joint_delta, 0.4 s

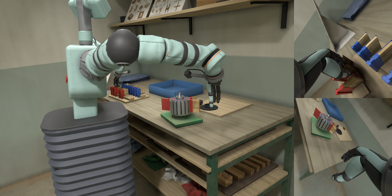R joints 38 103 -43 101 143 -55 -30, 439 -419 1025, 0 1 -100, 71 70 0, 52, tips 13 7 105, 17 72 105, 4 72 105. L joints 48 110 -89 99 85 -70 147, 255 683 899, 0 0 -100, 31 -95 0, 15, tips 13 -25 105, 18 -53 105, 3 -53 106. Torso joints 273. Base. Camera -17 -1131 1286, 26 93 -27, 95 -29 -8

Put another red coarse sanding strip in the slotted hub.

R500500500500500500500501t500500500i500500500 L500499500500500500501489t500494500i500505500m500506500 B500500500
